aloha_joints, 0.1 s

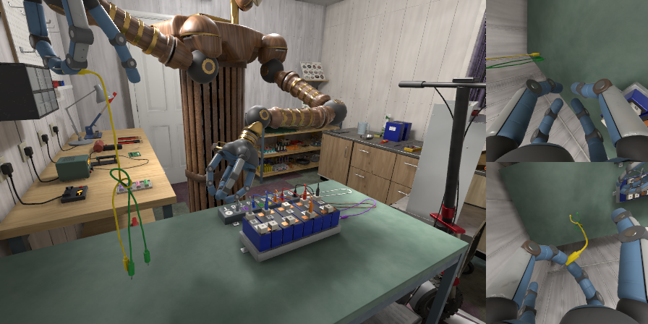R joints 105 112 -82 89 112 -98 -22, 410 -782 536, 0 -1 -100, 99 17 0, 6, tips 0 -12 162, 116 0 177, 0 13 163, -115 0 177. L joints -8 67 -91 101 45 -54 77, 412 -462 209, 9 -70 -71, -76 41 -50, 30, tips 0 25 179, 25 0 179, 0 -25 178, -25 0 179. Torso joints 440. Base. Camera 876 -893 529, -62 71 -33, 75 66 1
[-0.142, 1.166, -1.583, 1.767, 0.779, -0.943, 1.351, 0.15, 0.000, 0.025, 0.179, 0.025, 0.000, 0.179, 0.000, -0.025, 0.178, -0.025, 0.000, 0.179, 1.824, 1.952, -1.428, 1.552, 1.946, -1.702, -0.386, 0.03, 0.000, -0.012, 0.162, 0.116, 0.000, 0.177, 0.000, 0.013, 0.163, -0.115, 0.000, 0.177, 0.440, 0.000, 0.000, 0.000]

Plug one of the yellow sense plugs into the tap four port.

[-0.142, 1.166, -1.583, 1.768, 0.781, -0.944, 1.351, 0.15, 0.000, 0.024, 0.179, 0.025, 0.000, 0.179, 0.000, -0.025, 0.179, -0.025, 0.000, 0.179, 1.824, 1.952, -1.428, 1.552, 1.948, -1.704, -0.385, 0.00, 0.000, -0.003, 0.155, 0.116, 0.000, 0.177, 0.000, -0.003, 0.151, -0.115, 0.000, 0.177, 0.440, 0.000, 0.000, 0.000]
